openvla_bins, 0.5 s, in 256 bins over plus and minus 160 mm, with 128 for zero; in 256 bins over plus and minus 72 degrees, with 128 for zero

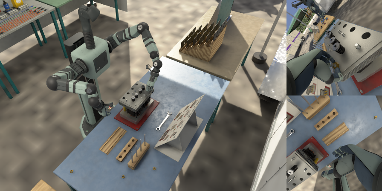R -215 85 1481, 45 -22 86, -27 89 37, 60, tips 12 3 105, 17 75 106, 3 76 105, -11 76 102. L 50 -46 1712, 1 67 74, 46 -66 60, 12, tips 14 -22 90, 14 -56 92, 5 -37 57, -8 -34 52. Base. Camera 1428, -1 -68 -74

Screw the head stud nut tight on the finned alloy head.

128 128 128 128 128 128 192 128 128 128 128 128 128 128 128 128 128 128 128 128 127 129 127 56 49 35 128 128 128 128 128 128 128 129 130 128 128 129 128 128 128
